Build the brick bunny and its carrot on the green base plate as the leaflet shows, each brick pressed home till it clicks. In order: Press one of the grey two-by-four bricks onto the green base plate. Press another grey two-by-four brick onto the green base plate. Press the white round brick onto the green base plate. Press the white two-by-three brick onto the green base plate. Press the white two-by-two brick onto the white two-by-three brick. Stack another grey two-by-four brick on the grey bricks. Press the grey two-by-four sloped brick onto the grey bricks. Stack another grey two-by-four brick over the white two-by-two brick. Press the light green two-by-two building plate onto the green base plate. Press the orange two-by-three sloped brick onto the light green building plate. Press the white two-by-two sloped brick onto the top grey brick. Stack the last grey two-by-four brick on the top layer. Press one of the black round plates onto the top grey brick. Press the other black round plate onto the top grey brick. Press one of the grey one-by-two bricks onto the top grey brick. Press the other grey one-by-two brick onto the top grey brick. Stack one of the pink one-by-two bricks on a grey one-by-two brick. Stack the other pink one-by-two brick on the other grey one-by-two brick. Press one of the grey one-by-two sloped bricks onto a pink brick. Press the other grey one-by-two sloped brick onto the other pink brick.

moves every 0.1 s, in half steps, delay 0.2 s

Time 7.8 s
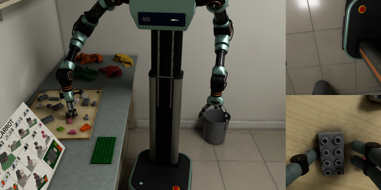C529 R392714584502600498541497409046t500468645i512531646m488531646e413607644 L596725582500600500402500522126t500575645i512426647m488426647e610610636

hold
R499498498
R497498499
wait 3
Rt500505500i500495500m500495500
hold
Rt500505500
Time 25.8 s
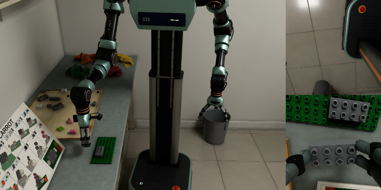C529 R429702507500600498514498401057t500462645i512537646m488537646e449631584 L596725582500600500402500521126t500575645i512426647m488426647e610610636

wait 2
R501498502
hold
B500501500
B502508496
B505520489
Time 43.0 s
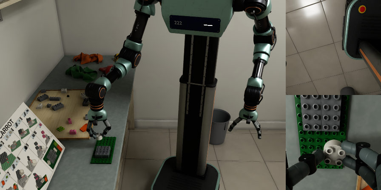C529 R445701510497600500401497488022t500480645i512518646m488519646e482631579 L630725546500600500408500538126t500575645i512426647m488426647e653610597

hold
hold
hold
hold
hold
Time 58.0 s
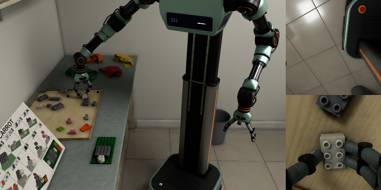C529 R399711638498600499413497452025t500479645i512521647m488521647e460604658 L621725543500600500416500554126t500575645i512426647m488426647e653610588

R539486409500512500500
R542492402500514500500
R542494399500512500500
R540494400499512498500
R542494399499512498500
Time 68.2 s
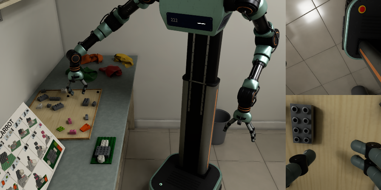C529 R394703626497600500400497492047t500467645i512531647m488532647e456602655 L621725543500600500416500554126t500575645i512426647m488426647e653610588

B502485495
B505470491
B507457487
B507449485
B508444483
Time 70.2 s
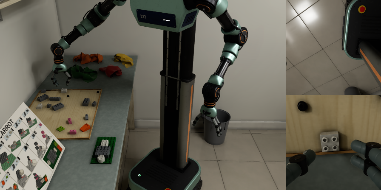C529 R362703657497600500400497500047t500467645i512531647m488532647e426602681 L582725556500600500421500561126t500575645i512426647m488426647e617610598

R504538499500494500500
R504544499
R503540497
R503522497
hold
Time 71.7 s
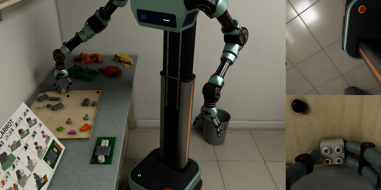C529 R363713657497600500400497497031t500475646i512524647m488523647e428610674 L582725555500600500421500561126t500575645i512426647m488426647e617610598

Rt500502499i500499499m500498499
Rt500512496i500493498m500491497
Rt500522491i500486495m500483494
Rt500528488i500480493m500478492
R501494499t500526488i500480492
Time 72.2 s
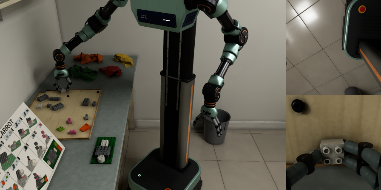C529 R363713657497600500400497497027t500478645i512521646m488521647e428610674 L582725555500600500421500561126t500575645i512426647m488426647e617610598

R502472496500498500500i500479492m500478491
R506450486500494500500
R519460454500482500500t500525489
R533480419500470500500
R537492403501466499500
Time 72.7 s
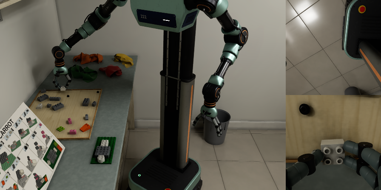C529 R363707655497600500400497493025t500478645i512521646m488521647e428606679 L582725556500600500421500561126t500575645i512426647m488426647e617610598

R536492399501464499500
R536494402500464500500
R536496402500464500500
R537496403499464499500
R539496402499464499500
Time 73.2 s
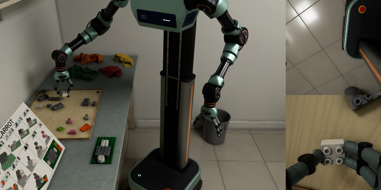C529 R373705628497600499408497461025t500478645i512521646m488521647e431613674 L582725555500600500421500561126t500575645i512426647m488426647e617610598

R536496405500464500500
R535496403500464500500
R537496403500466500500
R537496403500466500500
R537496403500464500500
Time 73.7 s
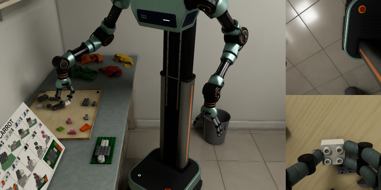C529 R382704601498600498427498432025t500478645i512521646m488521647e438624657 L582725555500600500421500561126t500575645i512426647m488426647e617610598

R537496403500464500500
R537496403500464500500
R537496403500464500500
R537494403499464501500
R536494410499466501500
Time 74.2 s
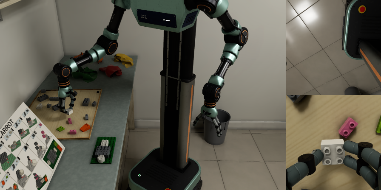C529 R393704570499600498458498409025t500478645i512521646m488521647e446631629 L582725555500600500421500561126t500575645i512426647m488426647e617610598

R528496426500472500500
R520498448500480500500
R510498476
hold
L500498503
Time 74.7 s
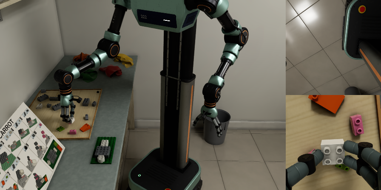C529 R399703553499600498479498402025t500478645i512521646m488521647e449629615 L582725555500600500421500561126t500575645i512426647m488426647e617610598

hold
hold
hold
R499498501
R498498504
hold
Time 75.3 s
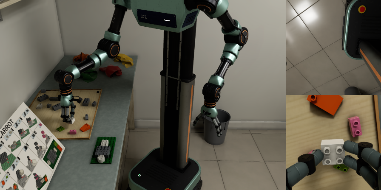C529 R399703553499600497479497402025t500478645i512521646m488521647e449629614 L582725555500600500421500561126t500575645i512426647m488426647e617610598

hold
hold
B499504502
B498515510
R503498500 B496529519
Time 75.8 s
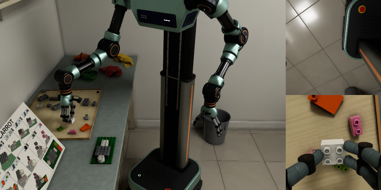C529 R399703553499600497479497402025t500478645i512521646m488521647e449629615 L582725555500600500421500561126t500575645i512426647m488426647e617610598

B493542527
B491552534
B491556536
B491554535
B493545529
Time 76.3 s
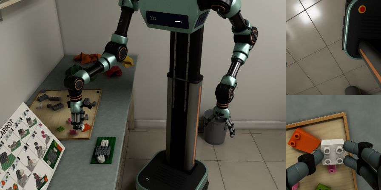C529 R423703531500600497488497401025t500478645i512521646m488521647e471629595 L606725551500600500415500553126t500575645i512426647m488426647e640610596

B495534523
B497519514
hold
hold
hold
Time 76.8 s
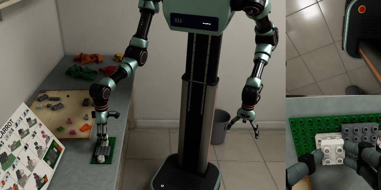C529 R449703513499600498497498400025t500478645i512521646m488521647e486629583 L628725548500600501411499546126t500575645i512426647m488426647e655610597

hold
hold
hold
hold
hold
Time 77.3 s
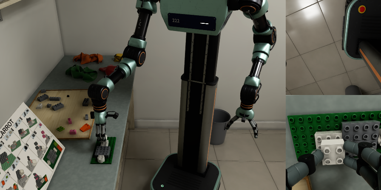C529 R447703514500600497496497400025t500478645i512521646m488521647e486629583 L627725549500600500411500546126t500575645i512426647m488426647e654610597

hold
hold
R498508501
R498516501497498499500
R498516501
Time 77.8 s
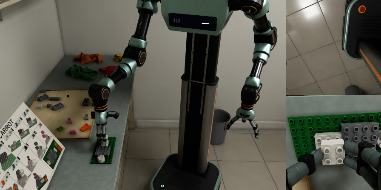C529 R447703514500600497496497400025t500478645i512521646m488521647e486629583 L627725549500600500411500546126t500575645i512426647m488426647e655610597

R499514503
R501512502
R501512502
hold
R501502502
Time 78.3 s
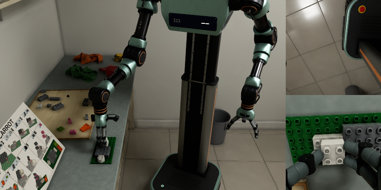C529 R447708514500600496497496400025t500478645i512521646m488521647e486629583 L627725549500600500411500546126t500575645i512426647m488426647e655610597

hold
hold
R501506502
R501512502
R502518503
R502520503
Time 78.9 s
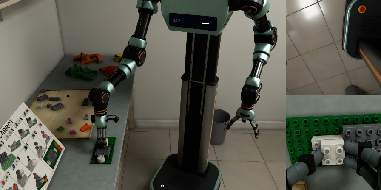C529 R447709514500600496497496400025t500478645i512521646m488521646e485628582 L627725549500600500411500546126t500575645i512426647m488426647e654610597

R502518503
R502516503
R502510503
R501506502
R501500502
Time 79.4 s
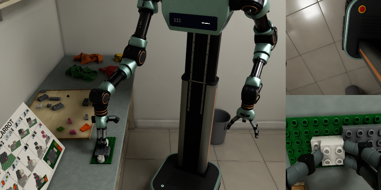C529 R447709514500600496497496400025t500478645i512521646m488520646e485628582 L628725549500600500411500546126t500575645i512426647m488426647e654610597

R501498502
R501498502
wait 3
Rt500520492i500485495m500484495
Rt500507498i500495499m500494499
Rt500499500i500501500m500501500
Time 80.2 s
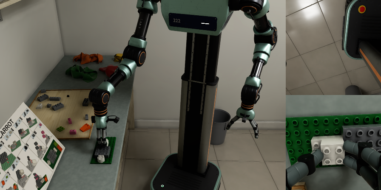C529 R447709514500600496497496400028t500477645i512522646m488521647e486628582 L627725549500600500411500546126t500575645i512426647m488426647e655610597

Rt500498500i500502500m500502500
Rt500497500i500503500m500503500
Rt500496500i500504500m500504500
Rt500487500i500512500m500513500
Rt500481500i500519500m500520500
Rt500480500i500520500m500521500
Rt500487500
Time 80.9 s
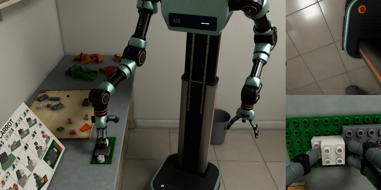C529 R447709514500600496497496400052t500465645i512533647m488533647e486628582 L627725549500600500411500546126t500575645i512426647m488426647e655610597

hold
Ri500503500
R499494503
R499470503
R496450512
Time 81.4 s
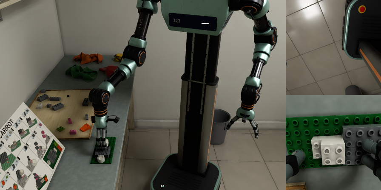C529 R447709514500600496497496400078t500452645i512547647m488547647e486628582 L627725549500600500411500546126t500575645i512426647m488426647e655610597

R482458545
R468480581
R460494599
R456500601
R458502600502500499500
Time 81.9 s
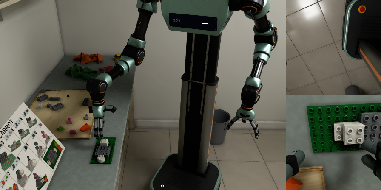C529 R441701529500600496497496400078t500452645i512547647m488547647e482631598 L627725549500600500411500546126t500575645i512426647m488426647e655610597

R458502600
R460502599
R461502597
R458502600
R458500600
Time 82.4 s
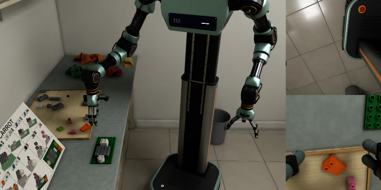C529 R430702556500600497497497400078t500452645i512547647m488547647e472626624 L627725549500600500411500546126t500575645i512426647m488426647e655610597

R460502599
R460502596
R459500594503500501500
R459500597
R458502600
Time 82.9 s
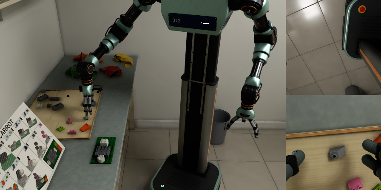C529 R419702584500600497498497400078t500452645i512547647m488548647e461611644 L627725549500600500411500546126t500575645i512426647m488426647e655610597

R460502599
R460500596
R462500592
R471500572
R480500549
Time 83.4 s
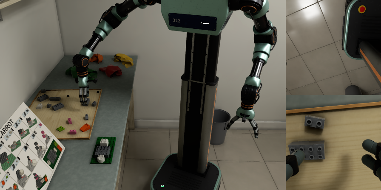C529 R408703611500600498497498400078t500452645i512547647m488548647e453594654 L627725549500600500411500546126t500575645i512426647m488426647e655610597

R489498524
R498498508
hold
hold
hold
